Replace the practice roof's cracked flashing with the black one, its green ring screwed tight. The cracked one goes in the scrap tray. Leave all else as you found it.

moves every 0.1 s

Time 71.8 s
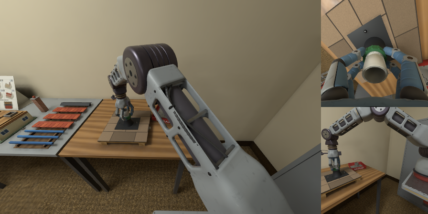C537 R441620387500600500554500584038t519474646i518528646m482527646r482473646e493521318

R500499500500556501500
R501499500500553501500
R501499500500544500500
R501499500500534500500
R501499500500522500500
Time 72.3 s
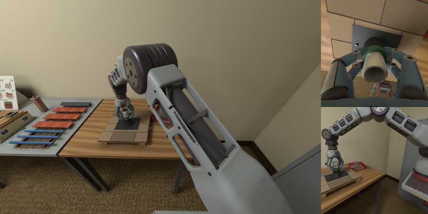C537 R441621387500600500597500522038t519474646i518528646m482527646r482474646e493521318

R501499500500513500500
hold
hold
hold
R501498500500505500500
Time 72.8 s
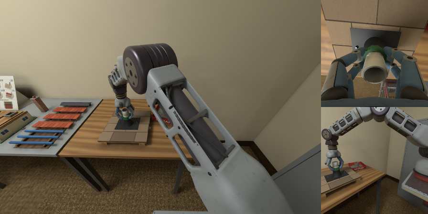C537 R441621387500600500600500508038t519474646i518527646m482527646r482474646e493521318

R501498500500509500500
R501499500500512500500
R501499500500513500500
R501498500500511500500
R501498500500508500500
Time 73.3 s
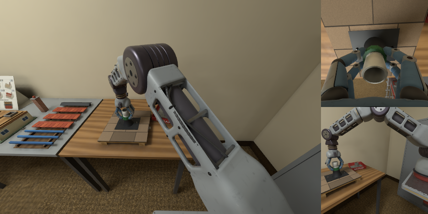C537 R441621387500600500600500496038t519473646i518527646m482527646r482474646e493521318

hold
hold
R501499500500504500500t500524491i501465485m501465485r501534485
R501499500500503500500t500508498i500487497m500487497r500513497
R501499500500502500500t500499500i500500501m500500501r500500501
R501498500500501500500i500501500m500501500r500499500
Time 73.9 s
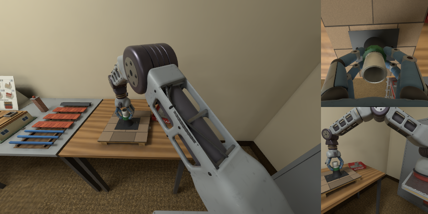C537 R441620387500600500600500497042t519471646i518528647m482529647r482471647e493520318

R500497500
R500495500r500502499
R500487500t500500499i500501499m500501499r500501499
R500478500t500496500i500505500m500505500r500496500
R500466500t500490500i500510500m500510500r500490500
